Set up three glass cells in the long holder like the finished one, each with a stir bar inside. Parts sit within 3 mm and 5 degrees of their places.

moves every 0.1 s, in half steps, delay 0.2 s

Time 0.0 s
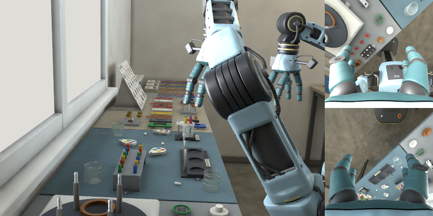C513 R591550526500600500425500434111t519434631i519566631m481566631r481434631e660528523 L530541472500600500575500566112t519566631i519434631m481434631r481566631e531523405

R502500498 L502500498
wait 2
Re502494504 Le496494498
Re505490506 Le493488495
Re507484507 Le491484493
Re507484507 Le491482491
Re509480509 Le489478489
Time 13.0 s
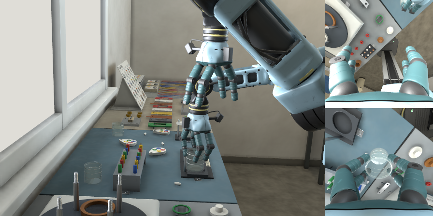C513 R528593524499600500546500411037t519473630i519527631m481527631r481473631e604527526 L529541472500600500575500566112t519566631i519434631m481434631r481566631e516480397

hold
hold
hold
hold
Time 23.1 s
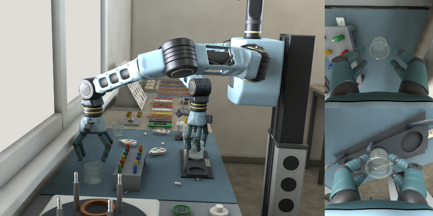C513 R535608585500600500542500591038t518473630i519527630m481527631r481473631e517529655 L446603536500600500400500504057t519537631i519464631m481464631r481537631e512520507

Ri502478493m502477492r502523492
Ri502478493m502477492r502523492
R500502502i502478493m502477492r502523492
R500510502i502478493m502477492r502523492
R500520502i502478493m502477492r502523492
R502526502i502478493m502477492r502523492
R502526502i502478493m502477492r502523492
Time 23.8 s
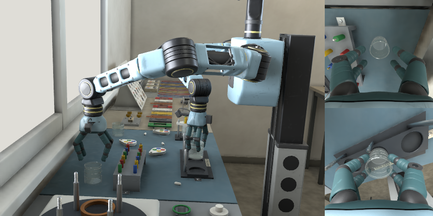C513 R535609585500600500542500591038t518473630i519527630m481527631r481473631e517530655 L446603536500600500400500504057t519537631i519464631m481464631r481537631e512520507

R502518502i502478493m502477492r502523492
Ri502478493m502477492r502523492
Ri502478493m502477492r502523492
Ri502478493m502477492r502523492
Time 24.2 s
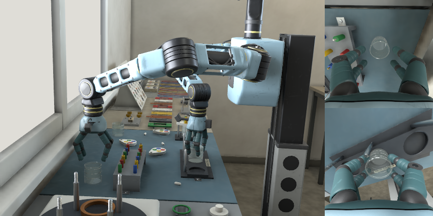C513 R535613585500600500542500591038t518473630i519527630m481527631r481473631e517532654 L446603536500600500400500504057t519537631i519464631m481464631r481537631e512520507

Ri502478493m502477492r502523492
Rt500509498i501485496m501485496r501515496
Rt500502499i500497499m500496499r500504499
Rt500498500i500502500m500502500r500499500
Rt500496500i500503500m500504500r500497500
Rt500494500i500506500m500507500r500493500
Rt500492500i500508500m500508500r500492500
Rt500495500m500506500
Rt500498500i500504500m500503500r500497500
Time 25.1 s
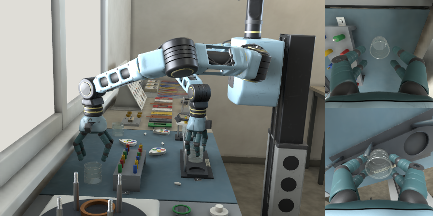C513 R534613585500600500542500591045t519469630i519530630m481531631r481469631e517532654 L446603536500600500400500504057t519537631i519464631m481464631r481537631e512520507

R502490502t500500501
R502464502i500500501
R502434502
R502408500
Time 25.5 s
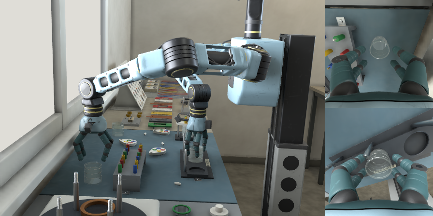C513 R535613585500600500542500591056t519464630i519536630m481536631r481464631e517532654 L446603536500600500400500504057t519537631i519464631m481464631r481537631e512520507

R495400509500502498500t500499500
R471410533500506498500
R440430562500512500500
R413456591500516500500
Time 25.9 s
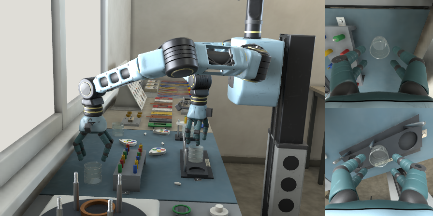C513 R534600585500600499542501591056t519464631i519536631m481536631r481464631e517525657 L446603536500600500400500504057t519537631i519464631m481464631r481537631e512520507

R395478609500520500500
R388494618502520500500
R384502621502520500500
R384506621502522502500
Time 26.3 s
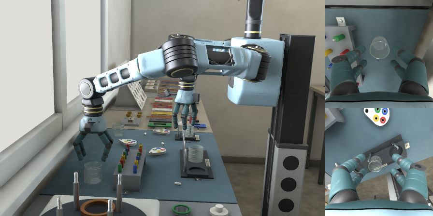C513 R521590598500600499550501587056t519463631i519536631m481536631r481464631e519521673 L446603536500600500400500504057t519537631i519464631m481464631r481537631e512520507

R384508621502522502500
R384512621502522502500e530502557
R384514621502520500500
R384516621500520502500
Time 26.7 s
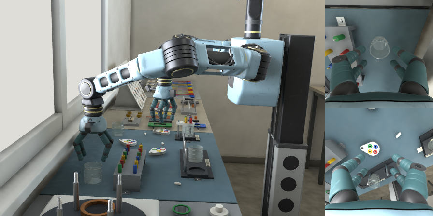C513 R501591618500600499560501580056t519463631i519536631m481536631r481464631e525521690 L446603536500600500400500504057t519537631i519464631m481464631r481537631e512520507

R384516621500522502500
R384520621502522502500
R384522621502522502500
R386528618502520502500
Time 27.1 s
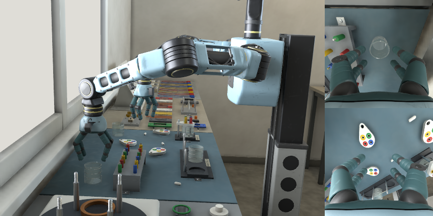C513 R480593638501600499569500572056t519463631i519536631m481536631r481464631e528523697 L446603536500600500400500504057t519537631i519464631m481464631r481537631e512520507

R393536610502520504500
R413544589502518504500
R438544565502514504500
R467530536
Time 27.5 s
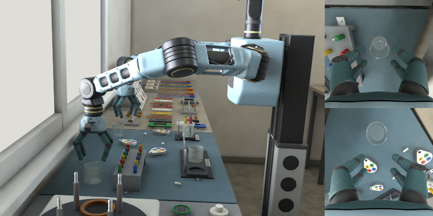C513 R460598659501600499578500563056t519463631i519536631m481536631r481464631e527527694 L446603536500600500400500504057t519537631i519464631m481464631r481537631e512520507

hold
L504498500
hold
hold
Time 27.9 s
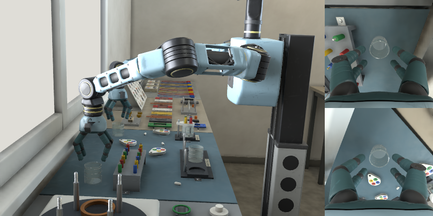C513 R452604667500600499582500558056t519463631i519536631m481536631r481464631e524532689 L446603536500600500400500504057t519537631i519464631m481464631r481537631e512520507

hold
hold
hold
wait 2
R504498500
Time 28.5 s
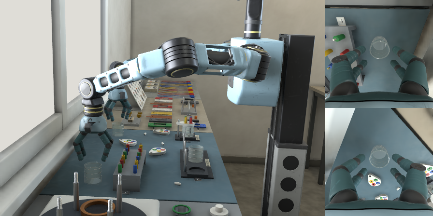C513 R452604667500600500582500558056t519463631i519536631m481536631r481464631e524532688 L447603536500600500400500504057t519537631i519464631m481464631r481537631e512520507

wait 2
R504514500
R506530499
R506546499
R506548499
R504542502
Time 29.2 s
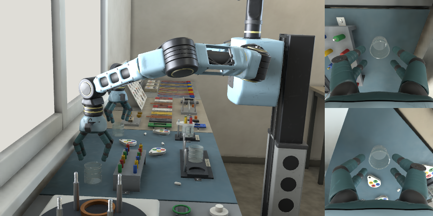C513 R452607667500600500582500558056t519463631i519536631m481536631r481464631e524533688 L447603536500600500400500504057t519537631i519464631m481464631r481537631e512520507

R504530500t500506500i500494499m500494500r500506500
R504516500t500512500i500488499m500488500r500512500
Rt500512500i500488500r500512500
Rt500502500i500496500m500496500r500504500
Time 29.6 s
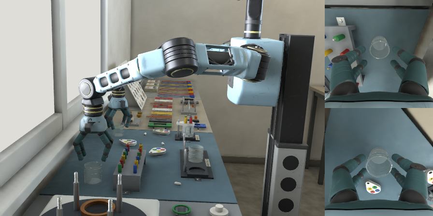C513 R452614667500600500582500558052t519466631i519534631m481534631r481466631e524536686 L446603536500600500400500504057t519537631i519464631m481464631r481537631e512520507

Rt500507498i500487497m500489497r500511497
Rt500513496i500478493m500479494r500520494
R502494502t500516495i500475492m500476493r500523493
R502470502m500478493r500522493
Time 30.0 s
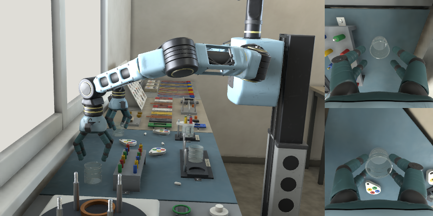C513 R452615667500600500582500558041t519471631i519529631m481528631r481472631e524537686 L447603536500600500400500504057t519537631i519464631m481464631r481537631e512520507

R506438499500498500500
R519402488500494500500
R540380476500488500500
R573388452500482500500e530434553 Le496504504
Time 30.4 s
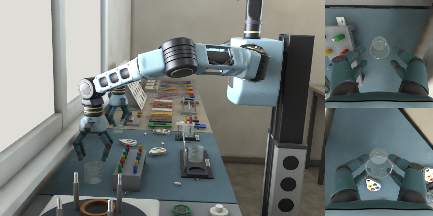C513 R452609666500600500581500558039t519472630i519528631m481526630r481473631e524535688 L446603536500600500400500504057t519537631i519464631m481464631r481537631e512520507

R604410433500480498500e536444555
R624432419500480498500e533454545
R632444412500480498500
R633448410500480498500
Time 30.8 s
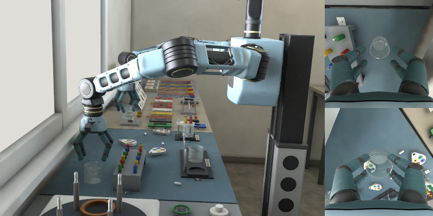C513 R465591658499600500575501566039t519472630i519528631m481526630r481474630e529524697 L447603536500600500400500504057t519537631i519464631m481464631r481537631e512520507

R635450410500480496500
R636452412500480496500
R635452410498480496500
R635452410498480498500e492468483
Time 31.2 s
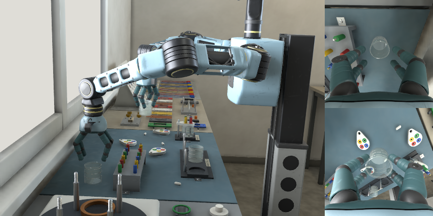C513 R487582642499600501567500574039t519472630i519528631m481526630r481474630e534518703 L447603536500600500400500504057t519537631i519464631m481464631r481537631e512520507

R635450410498480498500
R635452410500480496500
R633456410500480496500
R630480414500480498500
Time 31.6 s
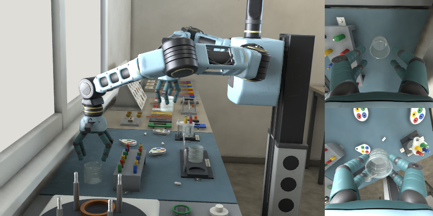C513 R510573627498600500558501582039t519472630i519528631m481526630r481474630e533513701 L447603536500600500400500504057t519537631i519464631m481464631r481537631e512520507

R621514421500480498500
R589570443500482498500e460512428
R555618464500484496500
R525650485498488496500
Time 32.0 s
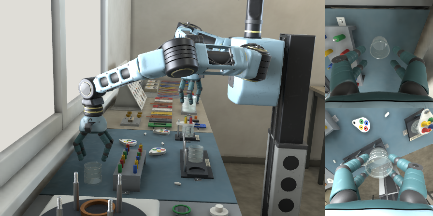C513 R531572612499600501547500588039t519472630i519528631m481526630r481474630e527508690 L447603536500600500400500504057t519537631i519464631m481464631r481537631e512520507

R512656497498494498500
R506640501
R506612501
R506568501
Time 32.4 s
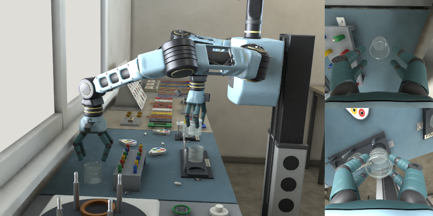C513 R535596609500600500542499591039t519472630i519528631m481526630r481474630e521517681 L446603536500600500400500504057t519537631i519464631m481464631r481537631e512520507

R504532502
hold
hold
R502500502i501475492m501479493r501521493
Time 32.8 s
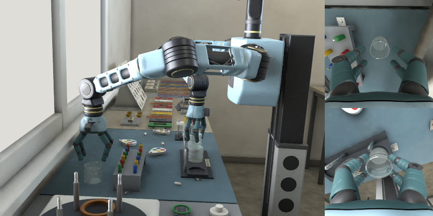C513 R536608609500600500542500591039t519472630i519528631m481526630r481474630e520525678 L447603536500600500400500504057t519537631i519464631m481464631r481537631e512520507

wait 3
R504508502
R506518499
R504526500
R504526500
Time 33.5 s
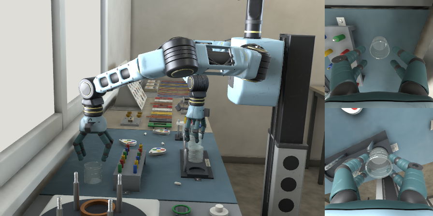C513 R536608609500600500542500591039t519472630i519528631m481526630r481474630e520525678 L447603536500600500400500504057t519537631i519464631m481464631r481537631e512520507

R502518502
hold
R502502502
Ri501475491m501479493r501521493
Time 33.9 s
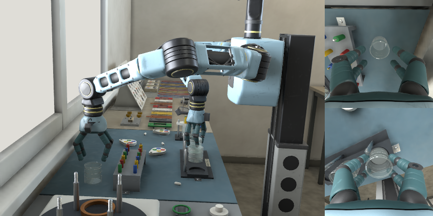C513 R536613609500600500542500591039t519472630i519528631m481526630r481474630e519528677 L447603536500600500400500504057t519537631i519464631m481464631r481537631e512520507

Ri501475491m501479493r501521493
Ri501475491m501479493r501521493
Ri501476492m501479493r501521493
Ri501476492m501479493r501521493
R500500502t499514497i501476492m501479493r501521493
Ri501476492m501479493r501521493
Ri501476492m501479493r501521493
Ri501476492m501479493r501521493
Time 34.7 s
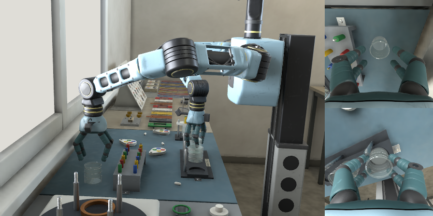C513 R536613609500600500542500591039t519472630i519528631m481526630r481474630e519528677 L447603536500600500400500504057t519537631i519464631m481464631r481537631e512520507

Ri501476492m501479493r501521493
Ri501476492m501479493r501521493
Rt500507499i501487497m501489498r501511498
Rt501500500i500501500m500501500r500501500
Rt500498500i500502500m500502500r500498500
Rt500496500i500504500m500504500r500496500
Rt499493500i500506500m500507500r500492500
Rt499493500i500507500m500508500r500491500
Rt499496500i500505500m500506500r500494500
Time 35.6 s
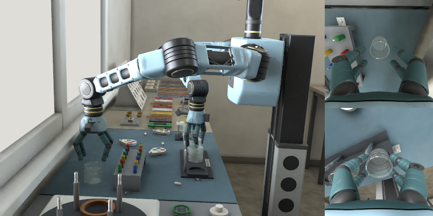C513 R536613609500600500542500591046t519469631i519531631m481530631r481470631e519528677 L447603536500600500400500504057t519537631i519464631m481464631r481537631e512520507

Ri500502500m500503500r500498500
R504484502
R504456502
R502424502
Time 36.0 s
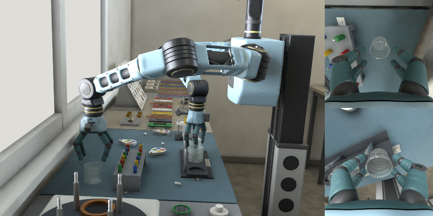C513 R536613609500600500542500591056t518464631i519536631m481536631r481464631e519528677 L447603536500600500400500504057t519537631i519464631m481464631r481537631e512520507

R502404502e509442513
R491404513500516500500t500512500i500488500m500488500r500512500
R475420533502542500500
R455446555500572500500t500508500i500492500m500492500r500508500
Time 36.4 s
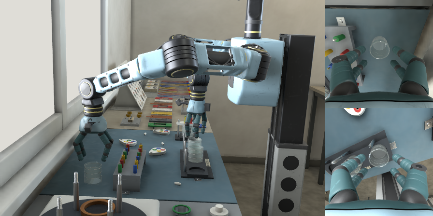C513 R536600609500600500542500591056t518464631i519536631m481536631r481464631e520522679 L447603536500600500400500504057t519537631i519464631m481464631r481537631e512521507

R441474572500590500500t500504499i500492499m500492499r500508499
R434498581500598498500t500502500i500497500m500497500r500503500
R430510584500600498500t500505499i500492498m500492498r500508498
R430516584502602500500t500501501i500499501m500500501r500500501
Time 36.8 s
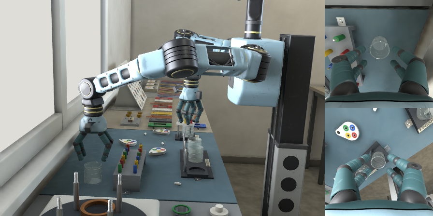C513 R528592618500600500575500566034t518475631i519525631m481525631r481475631e526516690 L447603536500600500400500504057t519537631i519464631m481464631r481537631e512521507

R430520584502602502500t500505499i500492498m500492498r500508498e542508554
R430522584502602502500t500499501i500502501m500502501r500497501
R430524584500600500500
R430526584500600500500
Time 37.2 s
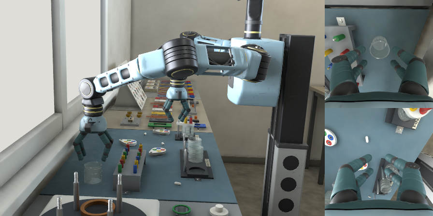C513 R515595633501600500599500510025t518479630i519520630m481520630r481480630e534518703 L447603536500600500400500504057t519537631i519464631m481464631r481537631e512521507

R430526584502600500500
R430526582502600502500r500499500
R432528581502600502500m500501500e516512514
R432530579502600502500e509512509
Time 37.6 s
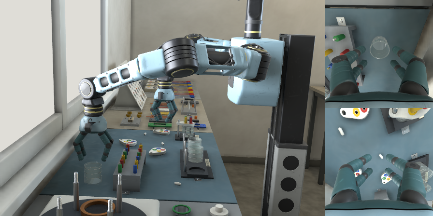C513 R503599647501600499587499452029t518477631i519523631m481523631r481477631e540521710 L447603536500600500400500504057t519537631i519464631m481464631r481537631e512520507

R432532579502602502500e502514504
R434536579500602502500e498514498
R434540579500602502500
R441546570500596502500
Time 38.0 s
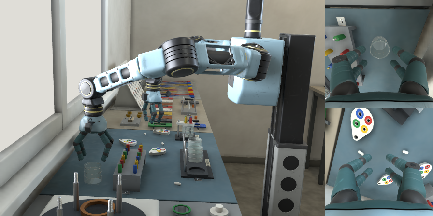C513 R490605661501600500544499410030t518477631i519523631m481523631r481476631e542523712 L447603536500600500400500504057t519537631i519464631m481464631r481537631e512520507

R450550557502588502500
R466544538502566502500
R482528520500538502500
hold
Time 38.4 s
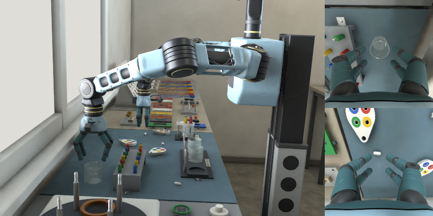C513 R480613673501600500488500401030t518477631i519523631m481523631r481476631e541527711 L447603536500600500400500504057t519537631i519464631m481464631r481537631e512520507

hold
hold
hold
hold
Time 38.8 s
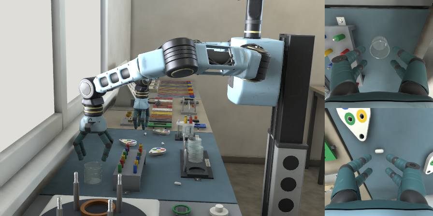C513 R479615675500600499477499403030t518477631i519523631m481523631r481476631e540529710 L447603536500600500400500504057t519537631i519464631m481464631r481537631e512520507

hold
hold
hold
R504498498
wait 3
R504520498500496500500
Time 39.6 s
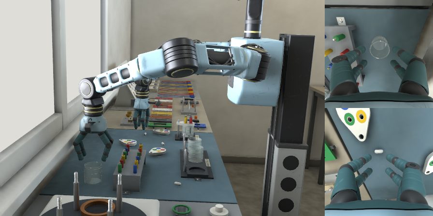C513 R479615674500600499478499403030t518477631i519523631m481523631r481476631e540529710 L447603536500600500400500504057t519537631i519464631m481464631r481537631e512520507

R506542495502492500500
R506550495
R504542498t500506500i500495500m500495500r500505500
R502526500
Rt500506500i500495500
